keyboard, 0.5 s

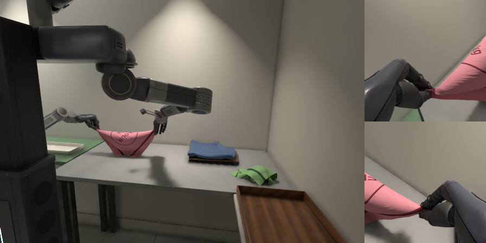R -154 316 1179, -21 93 29, -3 -31 95, 0, tips 15 46 124, 23 52 126, 6 53 127, -13 47 122, -28 48 109. L -527 314 1234, 29 85 44, -46 53 -71, 0, tips 14 -42 124, 22 -49 125, 6 -48 126, -13 -47 122, -28 -49 109. Base. Camera 1259, 0 21 98, 100 -2 0

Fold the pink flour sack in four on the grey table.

R> d5 f33 w37 l2 L> d5 f31 w36 k2 q2 j1
